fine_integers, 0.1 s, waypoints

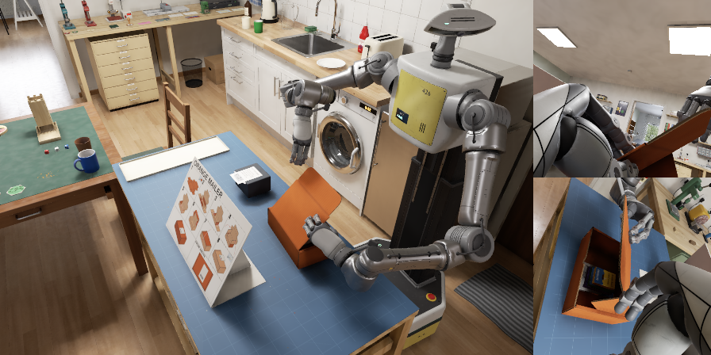R 533 -113 235, 12 -22 -97, 44 89 -15, 50, tips 13 18 134, 25 84 136, 7 84 136, -11 85 131. L 611 144 165, -25 -94 -23, -70 34 -63, 2, tips 16 -33 133, 23 -50 134, 6 -52 134, -11 -52 130. Base. Camera 1136 895 992, -34 -73 -59, -90 43 -1
53323,-11348,23529,6576,28914,-2822,5044,1317,1773,13419,2520,8429,13596,651,8444,13559,-1132,8467,13150,61102,14362,16530,6118,-19552,13771,234,1573,-3275,13297,2340,-5024,13374,571,-5232,13420,-1067,-5237,13047,0,0,0

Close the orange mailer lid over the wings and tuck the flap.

52752,-8841,27628,9535,29184,-3713,5299,1284,1579,13416,2517,8479,13601,648,8495,13555,-1129,8625,13150,61099,14323,16457,6085,-19608,13614,0,1373,-6771,11698,1926,-3131,12306,538,-4107,12795,-1138,-4791,12828,-1,-3,7
